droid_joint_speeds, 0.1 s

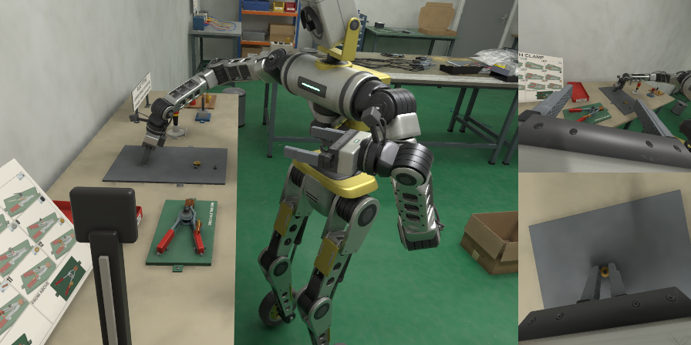R joints 38 73 -57 95 -124 61 57, 453 -464 15, 32 -18 -93, -49 -87 0, 16. L joints 3 33 40 129 -63 84 -31, 332 241 346, 41 -91 -7, -91 -41 2, 110. Torso joints 465. Base. Camera 802 755 648, -51 -72 -48, -83 55 6

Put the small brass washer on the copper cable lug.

[0.06, 0.08, 0.05, 0.10, 0.08, 0.11, -0.03, 1.00, -0.01, 0.00, 0.01, 0.00, 0.00, 0.00, 0.00, 0.00, 0.001, 0.000, 0.000, 0.00]
